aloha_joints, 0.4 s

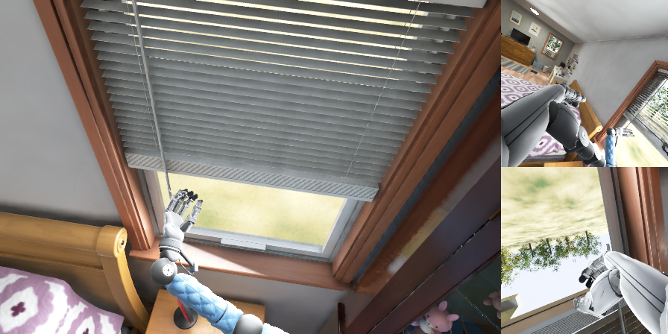R joints 60 21 5 65 -83 -71 -70, 518 -659 1372, -49 -71 52, 63 -69 -36, 28, tips 17 23 124, 25 68 125, 6 68 125, -15 69 121. L joints 111 41 -26 122 90 -88 119, 288 102 1609, 11 -94 -33, -99 -8 -12, 96, tips 17 13 122, 29 -106 124, 6 -107 125, -18 -107 121. Torso joints 473. Camera 326 -73 2229, 4 -66 -75, -99 -13 6
[1.942, 0.724, -0.447, 2.126, 1.579, -1.536, 2.071, 1.00, 0.017, 0.013, 0.122, 0.029, -0.106, 0.124, 0.006, -0.107, 0.125, -0.018, -0.107, 0.121, 1.041, 0.369, 0.092, 1.127, -1.447, -1.235, -1.216, 0.29, 0.017, 0.023, 0.124, 0.025, 0.068, 0.125, 0.006, 0.068, 0.125, -0.015, 0.069, 0.121, 0.473]

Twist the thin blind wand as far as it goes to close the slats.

[1.942, 0.724, -0.447, 2.126, 1.580, -1.536, 2.071, 1.00, 0.017, 0.013, 0.122, 0.029, -0.106, 0.124, 0.006, -0.107, 0.125, -0.018, -0.107, 0.121, 1.144, 0.289, 0.083, 0.992, -1.428, -1.245, -0.935, 0.25, 0.017, 0.026, 0.123, 0.025, 0.066, 0.124, 0.006, 0.066, 0.124, -0.015, 0.068, 0.121, 0.473]
